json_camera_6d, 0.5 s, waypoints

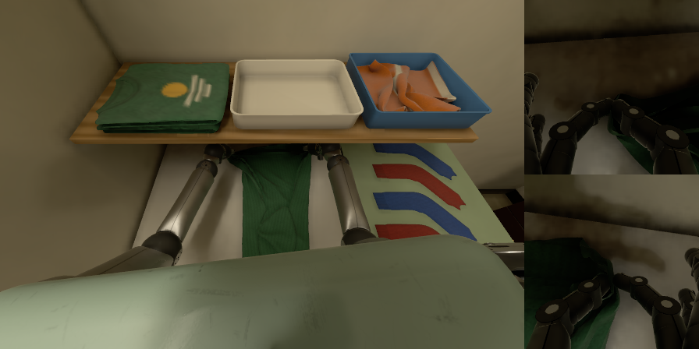R 245 -140 920, -5 -17 98, 98 -22 1, 0, tips 0 -9 146, 23 78 145, 0 8 148, -23 78 145. L -183 -121 909, -2 -17 99, 99 14 5, 0, tips 0 7 144, 23 -78 145, 0 -4 148, -23 -78 146. Base. Head -6 59. Camera 1511, 0 -52 -86
{"right": {"position": [0.245, -0.140, 0.920], "rotation": [-0.211, -0.961, -0.176, 0.976, -0.216, 0.009], "gripper": 0.000, "thumb": [0.000, -0.009, 0.146], "index": [0.023, 0.078, 0.145], "middle": [0.000, 0.008, 0.148], "ring": [-0.023, 0.078, 0.145]}, "left": {"position": [-0.183, -0.121, 0.909], "rotation": [0.142, -0.976, -0.166, 0.990, 0.136, 0.045], "gripper": 0.000, "thumb": [0.000, 0.007, 0.144], "index": [0.023, -0.078, 0.145], "middle": [0.000, -0.004, 0.148], "ring": [-0.023, -0.078, 0.146]}, "base": [0.000, 0.000, 0.000], "head": [-0.110, 1.026]}

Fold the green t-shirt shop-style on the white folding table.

{"right": {"position": [0.220, -0.154, 0.915], "rotation": [-0.193, -0.971, -0.140, 0.981, -0.195, 0.000], "gripper": 0.000, "thumb": [0.000, 0.025, 0.122], "index": [0.023, 0.077, 0.145], "middle": [0.000, -0.040, 0.107], "ring": [-0.023, 0.078, 0.145]}, "left": {"position": [-0.159, -0.138, 0.907], "rotation": [0.125, -0.984, -0.126, 0.991, 0.119, 0.059], "gripper": 0.000, "thumb": [0.000, -0.006, 0.137], "index": [0.023, -0.077, 0.145], "middle": [0.000, 0.023, 0.132], "ring": [-0.023, -0.077, 0.146]}, "base": [0.000, 0.000, 0.000], "head": [-0.110, 1.026]}
